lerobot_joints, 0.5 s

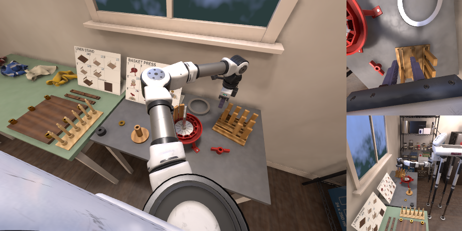R joints -38 98 95 88 81 86 51, 803 -59 189, -1 0 -100, 99 -17 -1, 30. Torso joints 686. Base. Camera 242 25 693, 60 21 -77, 33 -94 0
{"j1.pos": -37.7, "j2.pos": 98.3, "j3.pos": 94.9, "j4.pos": 87.7, "j5.pos": 81.3, "j6.pos": 85.7, "j7.pos": 50.6, "grip.pos": 27, "t1.pos": 686.2, "forward.pos": 0.0, "left.pos": 0.0, "turn_left.pos": 0.0}

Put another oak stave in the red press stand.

{"j1.pos": -29.6, "j2.pos": 95.1, "j3.pos": 97.0, "j4.pos": 79.9, "j5.pos": 83.6, "j6.pos": 84.0, "j7.pos": 57.2, "grip.pos": 27, "t1.pos": 686.3, "forward.pos": 0.0, "left.pos": 0.0, "turn_left.pos": 0.0}
